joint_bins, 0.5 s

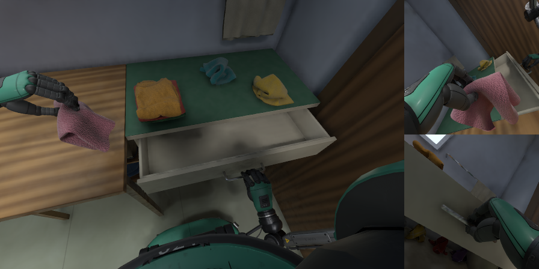R joints 5 53 -82 89 -97 -91 143, 298 -252 672, 88 -1 -48, 48 1 88, 0, tips 15 42 124, 22 52 125, 3 49 125, -12 55 121, -28 55 110. L joints 27 53 -9 96 124 -77 -69, 470 219 970, 9 -58 -81, -12 80 -59, 7, tips 16 -38 123, 20 -61 125, 5 -58 126, -12 -54 122, -28 -55 109. Torso joints 236. Base. Head -14 49. Camera 132 -19 1275, 53 -16 -83, -24 -97 3

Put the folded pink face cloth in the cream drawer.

124 129 127 128 126 123 128 0 128 128 128 128 128 128 128 128 128 127 129 129 127 127 128 128 128 128 128 128 128 128 0 128 128 128 128 128 128 128 128 128 128 128 128 128 128 128 128 128 128 128 128 128
